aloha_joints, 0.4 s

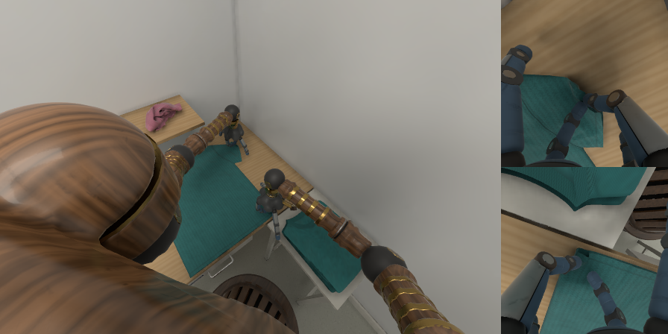R joints 1 43 -83 88 42 -93 -56, 482 200 820, 0 0 -100, -73 68 0, 21, tips 0 -21 179, 146 0 157, 0 20 178, -146 0 157. L joints 57 51 -66 57 38 -78 171, 747 637 825, 11 14 -98, 99 -7 10, 0, tips 0 10 177, 116 0 177, 0 -7 174, -115 0 177. Torso joints 461. Base. Head 35 52. Camera 99 47 1698, 50 35 -79, 57 -82 0
[0.990, 0.887, -1.153, 0.996, 0.657, -1.363, 2.988, 0.00, 0.000, 0.010, 0.177, 0.116, 0.000, 0.177, 0.000, -0.007, 0.174, -0.115, 0.000, 0.177, 0.025, 0.744, -1.444, 1.529, 0.730, -1.623, -0.969, 0.11, 0.000, -0.021, 0.179, 0.146, 0.000, 0.157, 0.000, 0.020, 0.178, -0.146, 0.000, 0.157, 0.461, 0.000, 0.000, 0.000, 0.610, 0.909]

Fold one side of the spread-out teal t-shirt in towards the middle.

[0.990, 0.887, -1.153, 0.997, 0.657, -1.363, 2.987, 0.00, 0.000, -0.013, 0.160, 0.116, 0.000, 0.177, 0.000, 0.022, 0.151, -0.115, 0.000, 0.177, 0.029, 0.755, -1.456, 1.522, 0.743, -1.613, -1.036, 0.20, 0.000, -0.030, 0.179, 0.146, 0.000, 0.157, 0.000, 0.029, 0.178, -0.146, 0.000, 0.157, 0.461, 0.000, 0.000, 0.000, 0.609, 0.909]
